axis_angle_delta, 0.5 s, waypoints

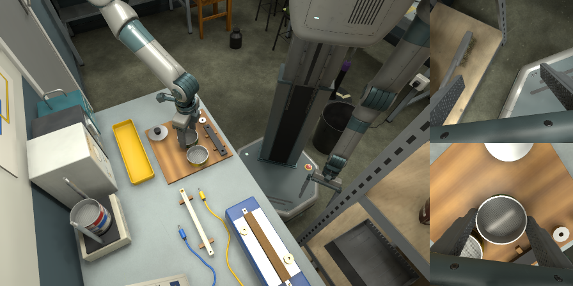R 303 -419 893, 0 -7 -100, -100 9 0, 81. L 239 188 459, 46 -12 -88, -22 -97 1, 128. Base. Camera 827 -157 1667, -55 -16 -82, -26 97 -2

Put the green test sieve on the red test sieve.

right position: 4.0 -1.4 8.9; rotation: -0.17 -0.63 -0.76 0.5; gripper: 7.0
left position: 0.0 0.1 0.0; rotation: -0.74 -0.64 0.20 0.1
base: 0.0 0.0 0.0
